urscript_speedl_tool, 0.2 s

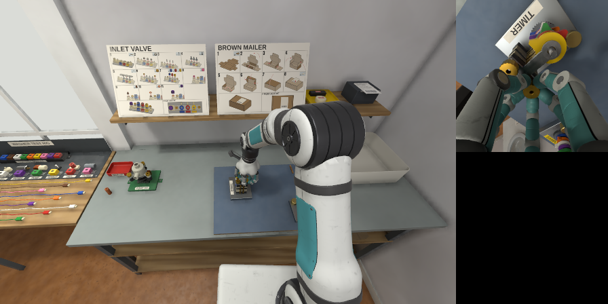R 90 714 526, 0 100 0, 100 0 -5, 17, tips 0 -16 146, 15 -4 146, 8 14 146, -9 14 146, -16 -5 147. Base. Camera 857, 0 71 71, 100 0 0

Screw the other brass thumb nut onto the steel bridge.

speedl(in_tool([-0.001, 0.002, 0.001, 0.01, 0.00, 2.01]), a=5)
rq_move(252)
set_thumb([0.000, 0.000, 0.000])
set_index([0.000, 0.000, 0.000])
set_middle([0.000, 0.000, 0.000])
set_ring([0.000, 0.000, 0.000])
set_little([0.000, 0.000, 0.000])
set_base([0.000, 0.000, 0.00])
